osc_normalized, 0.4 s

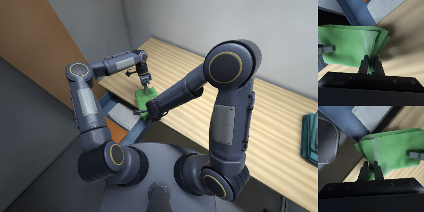R 361 78 908, 36 14 -92, 86 34 39, 14. L 510 138 907, -36 -14 -92, 85 34 -39, 14. Base. Head 6 60. Camera 40 7 1555, 49 5 -87, 10 -100 0

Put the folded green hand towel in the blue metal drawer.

[0.002, 0.002, -0.001, 0.000, 0.000, 0.000, 0.86, 0.001, 0.002, -0.001, 0.000, 0.000, 0.000, 0.85, 0.047, 0.017, 0.383, 0.000, 0.000]
